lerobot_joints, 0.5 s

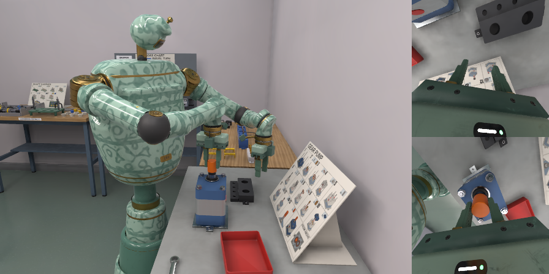R joints 79 1 -90 100 -140 113 132, 322 72 210, 0 0 -100, 94 34 0, 34. L joints 46 42 -50 103 104 -127 -84, 437 247 155, 0 0 -100, -9 100 0, 54. Torso joints 466. Base. Camera 960 -741 621, -61 74 -28, 77 64 0
{"right_j1.pos": 78.8, "right_j2.pos": 1.0, "right_j3.pos": -89.8, "right_j4.pos": 100.2, "right_j5.pos": -140.3, "right_j6.pos": 112.6, "right_j7.pos": 132.0, "right_grip.pos": 31, "left_j1.pos": 46.3, "left_j2.pos": 41.8, "left_j3.pos": -49.7, "left_j4.pos": 102.7, "left_j5.pos": 104.1, "left_j6.pos": -127.1, "left_j7.pos": -84.1, "left_grip.pos": 49, "t1.pos": 465.6, "forward.pos": 0.0, "left.pos": 0.0, "turn_left.pos": 0.0}

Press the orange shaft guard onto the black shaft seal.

{"right_j1.pos": 79.1, "right_j2.pos": 1.0, "right_j3.pos": -89.7, "right_j4.pos": 100.6, "right_j5.pos": -140.2, "right_j6.pos": 112.9, "right_j7.pos": 132.2, "right_grip.pos": 42, "left_j1.pos": 46.3, "left_j2.pos": 41.8, "left_j3.pos": -49.7, "left_j4.pos": 102.7, "left_j5.pos": 104.0, "left_j6.pos": -127.1, "left_j7.pos": -84.1, "left_grip.pos": 49, "t1.pos": 466.0, "forward.pos": 0.0, "left.pos": 0.0, "turn_left.pos": 0.0}
